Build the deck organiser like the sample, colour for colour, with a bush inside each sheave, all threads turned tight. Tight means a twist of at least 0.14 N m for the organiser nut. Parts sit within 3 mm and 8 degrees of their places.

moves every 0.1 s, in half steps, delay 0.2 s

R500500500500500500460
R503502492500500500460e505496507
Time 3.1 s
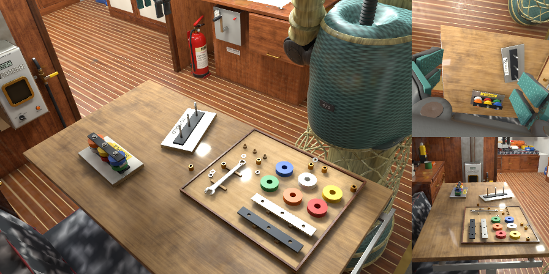C540 R448612547501600500564500423112e567546525

R506504480500502500460e512496505
R512518457500506500460e517496508
R519538429502508500460e523494512
R523562404500510500460e525492512
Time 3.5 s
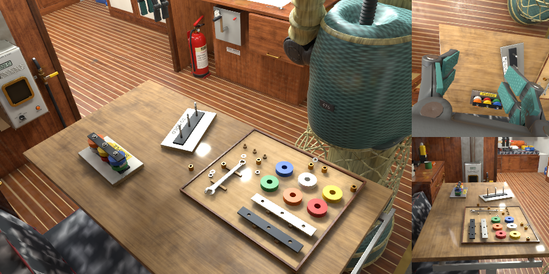C540 R450614542501600500562500422070e569545526

R527578386500510502470e519492514
R530586378500512502500e511496507
R532588377498512500500e503502492
R532588375498512500500e493506487
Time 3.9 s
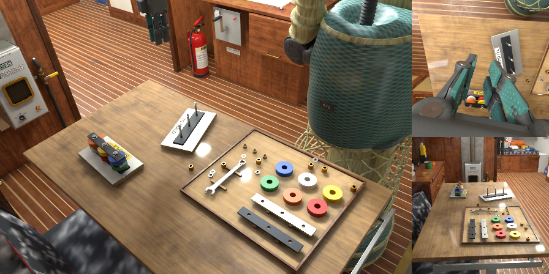C540 R455630519500600501556501417023e572544528

R532590375498514500500e486508483
R532590377498514500500e473508487
R532590377498512500500e458506496
R530588376496512500500e455512486
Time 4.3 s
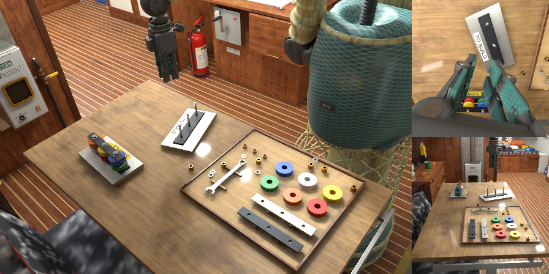C540 R462649492500600501547501412023e569546523

R530588376496514500500e450518477
R532590377498514500500e442524472
R529590382498512502500e439530468
R524588400498510502500e445532463
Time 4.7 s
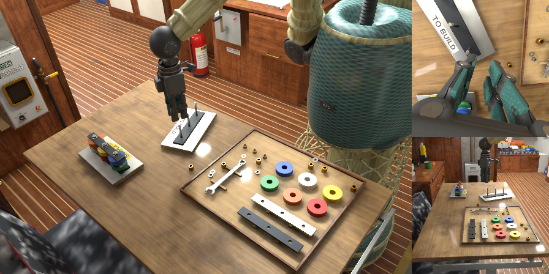C540 R469669465500600501538501408023e559550518

R518584421498508500500e443532468
R513568451e456526478
R504546478496502500500
R501522494
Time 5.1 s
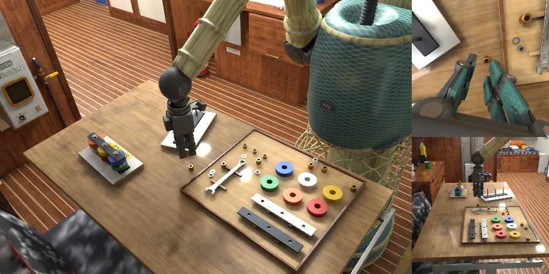C540 R474686448500600501533501406023e548557510

R500508498
R500502500500500500500
R500500500
hold
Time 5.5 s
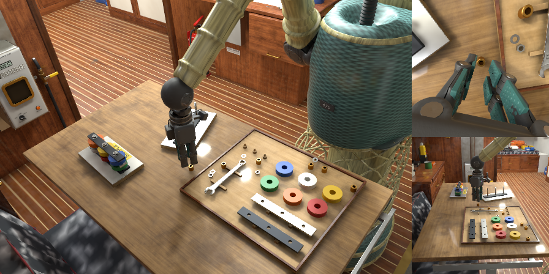C540 R474689447500600500532500405023e547558510

R504502502
R510504503
R510512503
R506522503
R502532500
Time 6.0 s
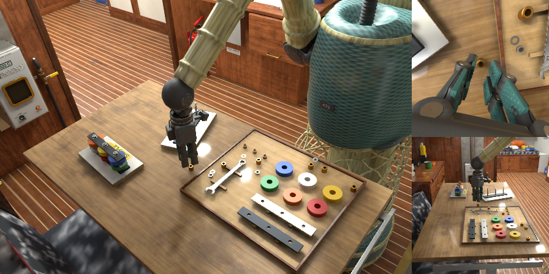C540 R475690448500600500532500405023e547558509

R500534500
R500526500
R500518500
R500510500
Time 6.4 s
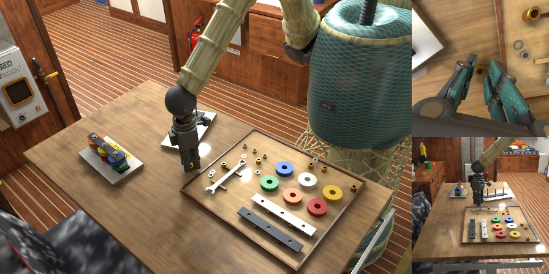C540 R475697448500600500532500405023e545560507

R500504500
hold
hold
R500500500500500500485
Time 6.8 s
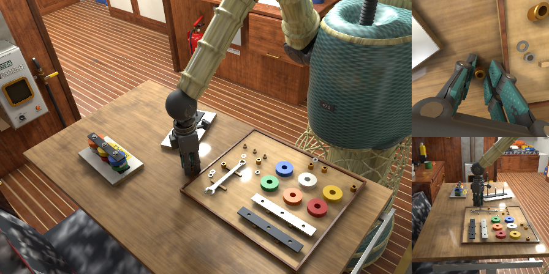C540 R475698448500600500532500405023e544561507

hold
hold
hold
R500496500
R502480500500500500497
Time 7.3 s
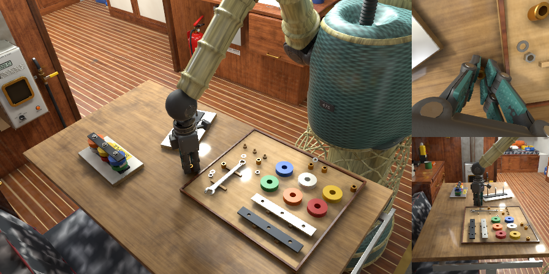C540 R475699448500600500532500405011e544561507

R502460502500500500497
R501432506500502500497
R498410516500508500497
R498404538500520500497
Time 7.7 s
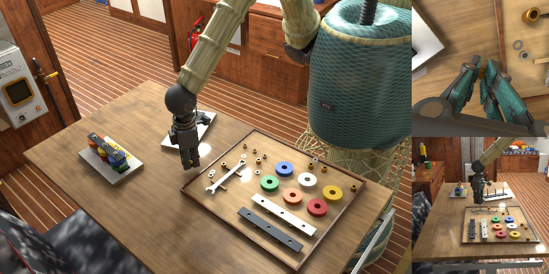C540 R475690449500600500532500405011e547558510

R498412564500532500497
R493440590500546500497
R493468610500556500497
R493488618500560498497
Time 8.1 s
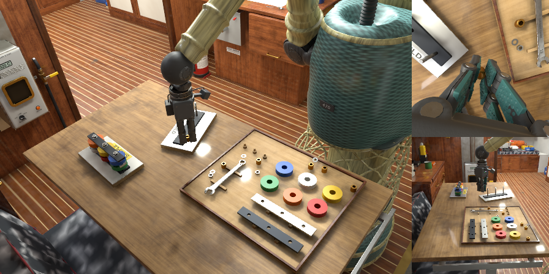C540 R474672462499600500509500400011e558550520

R493498618500560498497
R494506606502554500497
R496512588502544500497
R496518560502532500497
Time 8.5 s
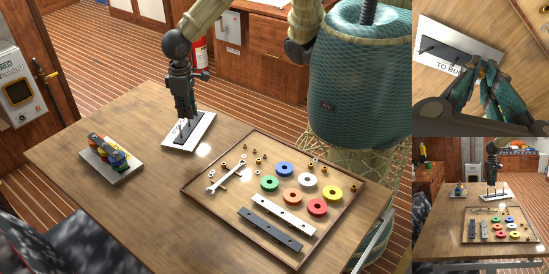C540 R473671486500600499467499406011e565546525

R497522536502518500497
R498516516502508500497
R502506504502502500497
R502498500502500500497
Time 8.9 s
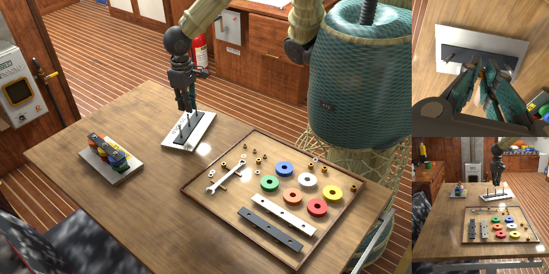C540 R472675495500600500452500412011e565546525

R500498498500500500497
R498500498500500500497
R498500500500500500497
R496500498500500500497
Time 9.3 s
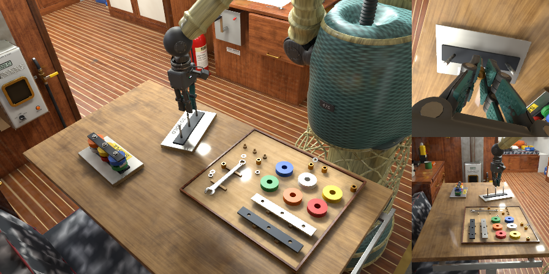C540 R472675495500600500451500413011e566546524

R498504498500500500497
R500508500500500500497
R500510500500500500497
R500510500500500500497
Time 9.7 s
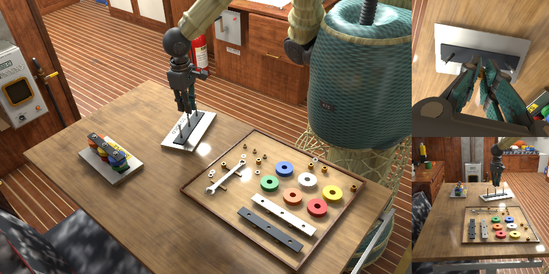C540 R472676495500600500451500413011e565547524

R500512500500500500497
R500510500500500500497
R500510498500500500497
R500510498500500500497
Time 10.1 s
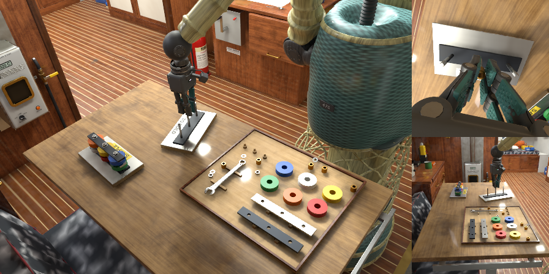C540 R472678495500600500451500413011e563547523

R502510500500500500497
R502510500500500500497
R500510500500500502497
R500510500500500500497
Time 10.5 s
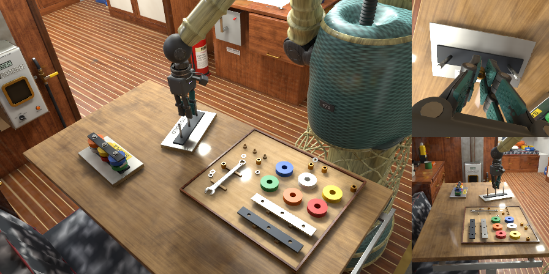C540 R472681495500600500451500413011e562548523

R500510500500500500504
R500510500
R502510500
R502510500
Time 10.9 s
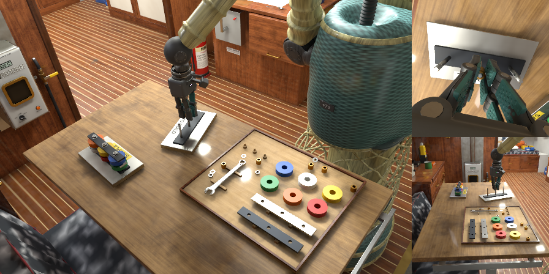C540 R472683495500600500451500413011e561548522

R500510500
R500510500
R500510500
R500510500
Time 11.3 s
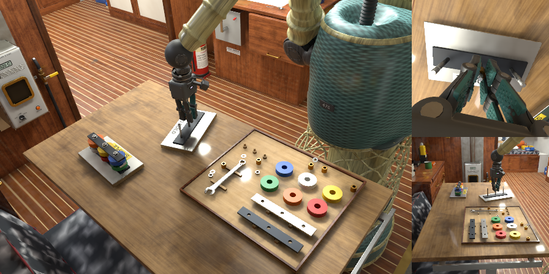C540 R472685495500600500451500413011e559549521

R500510500
R500510500
R500510500
R500508500
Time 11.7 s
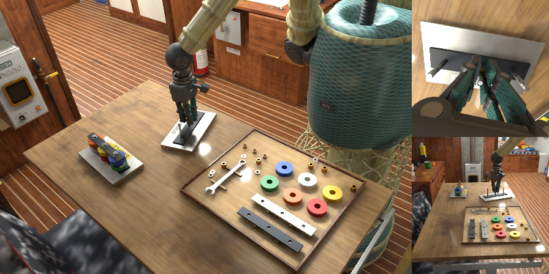C540 R472688495500600500451500413011e558549521

R500508500
R500510500
R500512498
R500510500e497504492
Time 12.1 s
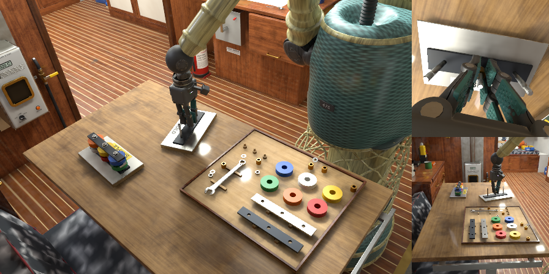C540 R472690495500600500451500413011e556550520

R502510500
R502508500
hold
R500500500
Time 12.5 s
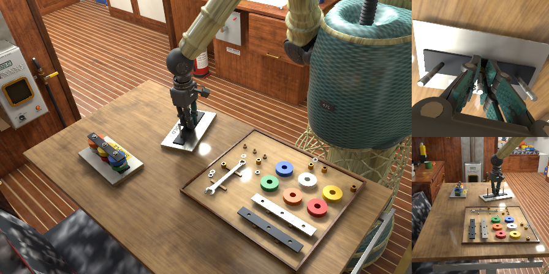C540 R472692495500600500451500413011e556551519

hold
hold
R500500500500500500513
hold
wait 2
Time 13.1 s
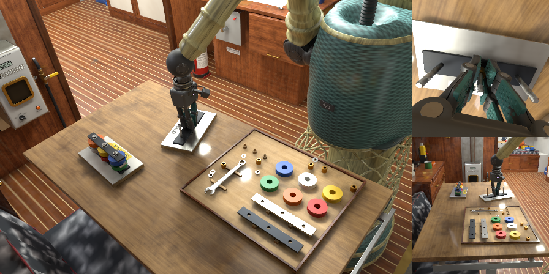C540 R472692495500600500451500413017e555551519

hold
Re484492525
Re469486547
Re465486555
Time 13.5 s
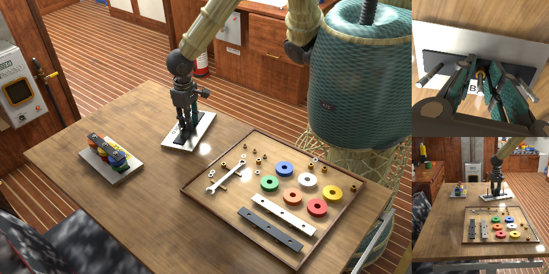C540 R472692495500600500451500413024e554550521

Re465490553
Re465492553
R500500500e465494551
Re465496551
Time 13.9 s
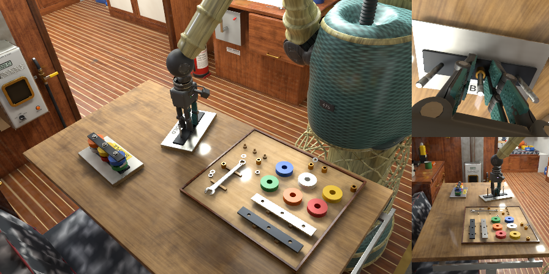C540 R472692495500600500451500413024e547547532

Re463498551
Re463498551
R500500500e463500551
Re463504551
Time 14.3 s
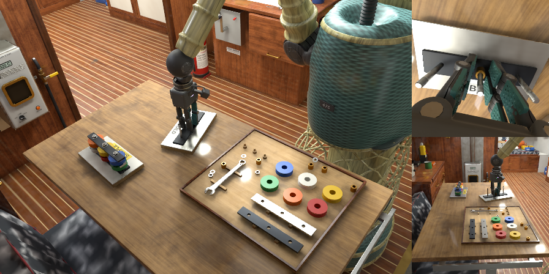C540 R472692495500600500452500413024e539547544

Re463506551
Re463508549
Re461508550
Re461512550
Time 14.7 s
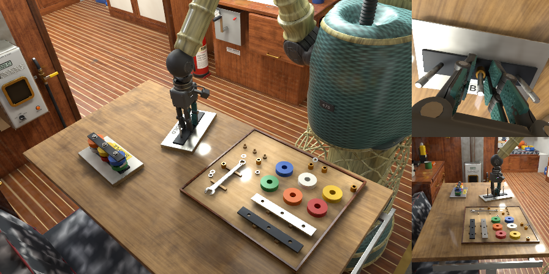C540 R472692495500600500452500413024e531548554

Re459514550
Re459516550
R500500502e459518550
Re457522550
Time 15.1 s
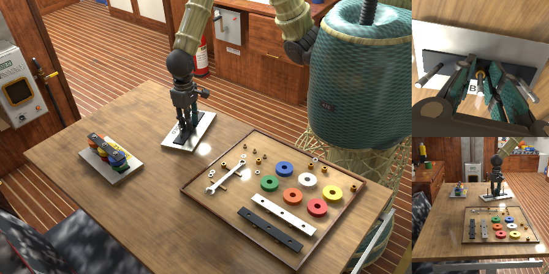C540 R472692495500600500452500412024e523550565

Re457524550
Re455528550
R502502498e453532550
Re453534550
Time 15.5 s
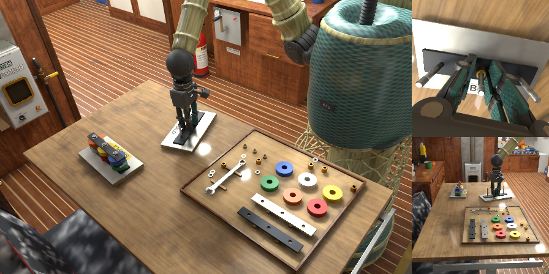C540 R472692495500600500452500412024e513555576

Re453538550
Re453542550
Re453544548
Re451548546
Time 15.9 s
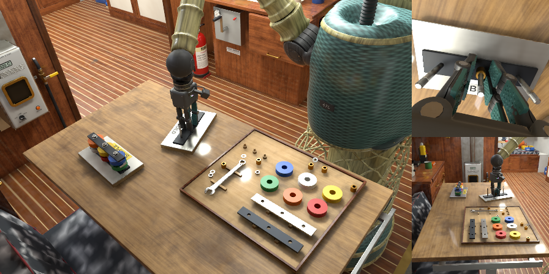C540 R472692495500600500452500412024e503563587

Re452550544
Re454554542
Re454558540
Re458558538
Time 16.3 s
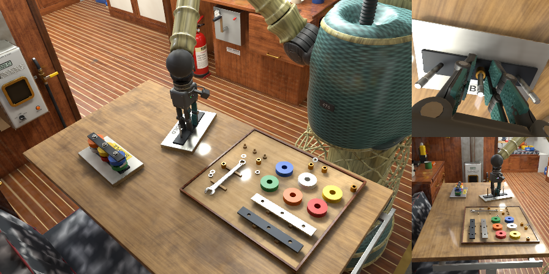C540 R472692495500600500452500412024e493574597

R500484500e477534528
R500464500e500506520
R504432498e518486518
R506412497e526480519
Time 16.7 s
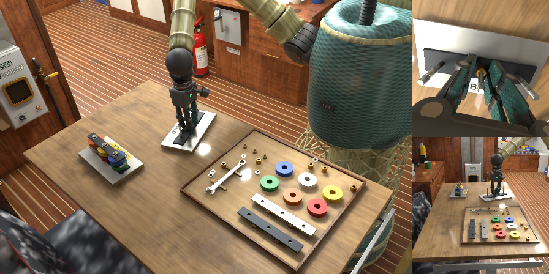C540 R472688495500600500452500412024e488581604

R519422490500502500500e525476506
R538450478500504498500e521474486
R564476460502504498500e522466462
R590492446502506500500e524460442
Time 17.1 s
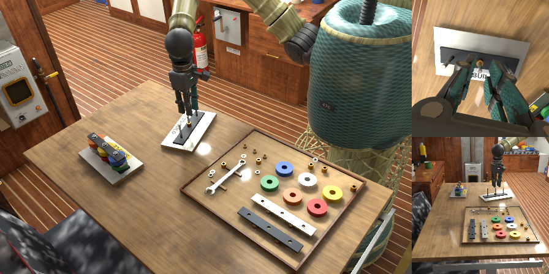C540 R476673493500600499450500413024e494576606

R606498440500508500500e529456430
R613500435498508500500e531456425
R615500435500508500500e536456419
R615500433500508500500e541458413
